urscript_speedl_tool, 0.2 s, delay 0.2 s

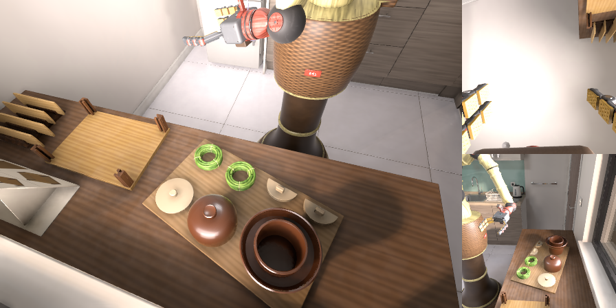R -107 332 682, -75 29 59, -61 2 -79, 132. Base. Camera 1536, -5 82 58, 100 7 0

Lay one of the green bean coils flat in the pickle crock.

speedl(in_tool([-0.005, -0.006, 0.000, 0.00, 0.00, 0.00]), a=5)
rq_move(0)
set_base([0.113, 0.000, 0.00])
